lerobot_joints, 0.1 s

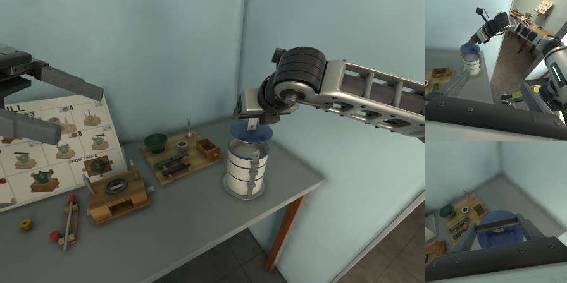R joints 91 43 -76 115 -129 84 67, 541 -144 262, 76 3 -65, 4 -100 0, 84. L joints 54 41 -1 118 -64 98 -13, 346 154 374, 8 -88 -47, -100 -9 0, 110. Torso joints 389. Base. Head -4 34. Camera 128 -6 461, 83 -6 -56, -7 -100 0
{"right_j1.pos": 90.7, "right_j2.pos": 43.0, "right_j3.pos": -75.6, "right_j4.pos": 114.7, "right_j5.pos": -129.0, "right_j6.pos": 84.4, "right_j7.pos": 67.1, "right_grip.pos": 76, "left_j1.pos": 54.5, "left_j2.pos": 40.9, "left_j3.pos": -1.2, "left_j4.pos": 117.7, "left_j5.pos": -64.1, "left_j6.pos": 97.6, "left_j7.pos": -12.5, "left_grip.pos": 100, "t1.pos": 389.3, "forward.pos": 0.0, "left.pos": 0.0, "turn_left.pos": 0.0, "pan.pos": -4.1, "tilt.pos": 34.0}

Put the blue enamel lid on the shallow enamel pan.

{"right_j1.pos": 89.3, "right_j2.pos": 43.2, "right_j3.pos": -76.2, "right_j4.pos": 115.4, "right_j5.pos": -130.6, "right_j6.pos": 83.8, "right_j7.pos": 67.9, "right_grip.pos": 67, "left_j1.pos": 54.5, "left_j2.pos": 40.9, "left_j3.pos": -1.2, "left_j4.pos": 117.6, "left_j5.pos": -64.1, "left_j6.pos": 97.6, "left_j7.pos": -12.5, "left_grip.pos": 100, "t1.pos": 389.3, "forward.pos": 0.2, "left.pos": 0.0, "turn_left.pos": 0.0, "pan.pos": -4.1, "tilt.pos": 34.1}
